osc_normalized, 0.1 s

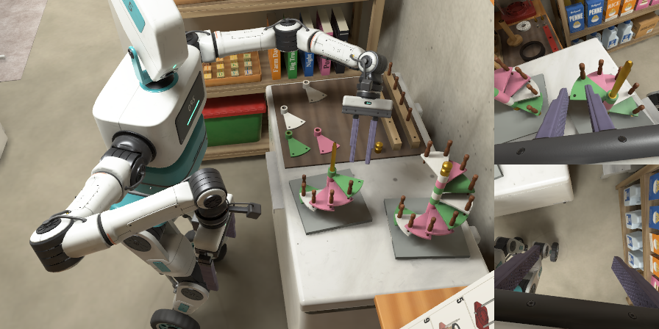R 338 -380 254, 0 0 -100, 0 -100 0, 128. L 605 29 203, 3 -69 -72, -100 -6 2, 30. Base. Camera 603 -910 1248, -21 62 -76, 96 26 -6

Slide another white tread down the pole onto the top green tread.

[0.000, 0.000, 0.000, 0.000, 0.000, 0.000, -1.00, -0.030, 0.136, -0.038, 0.018, 0.005, 0.077, 0.46, 0.000, 0.000, 0.000]
